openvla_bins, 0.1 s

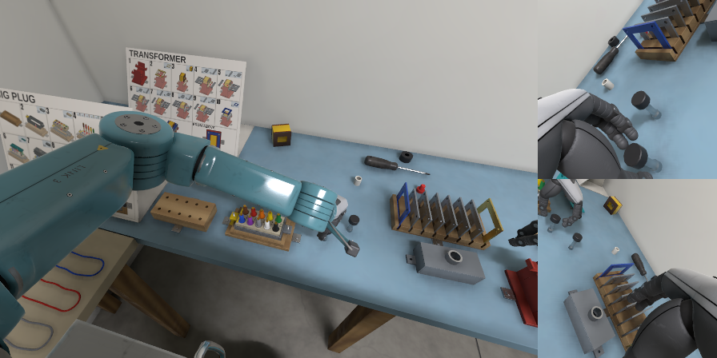R 447 147 385, 1 67 74, -26 -72 65, 96, tips 15 -12 123, 21 106 124, 4 106 125. L 142 120 596, 0 67 74, -58 60 -55, 38, tips 15 -20 124, 24 -73 125, 6 -73 125. Base. Head 15 48. Camera 577, 0 -67 -74

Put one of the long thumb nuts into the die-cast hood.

128 128 128 128 128 128 255 128 128 128 128 128 128 128 128 128 128 128 128 128 128 128 98 128 126 128 128 130 128 128 130 128 128 128 128 128 128
